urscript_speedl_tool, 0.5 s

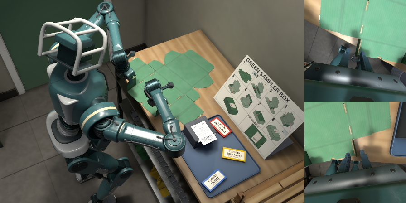R 76 1407 991, 18 97 17, 68 0 -73, 30. L -84 1413 1164, 17 97 15, 68 0 -73, 30. Base. Camera 1490, 2 81 59, 100 -3 0

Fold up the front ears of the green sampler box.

speedl(in_tool([0.002, -0.007, 0.052, 0.00, 0.06, 0.00]), a=5) # right
rq_move(222) # right
speedl(in_tool([0.001, 0.007, 0.049, 0.00, 0.07, 0.00]), a=5) # left
rq_move(223) # left
set_base([0.000, 0.000, 0.000])
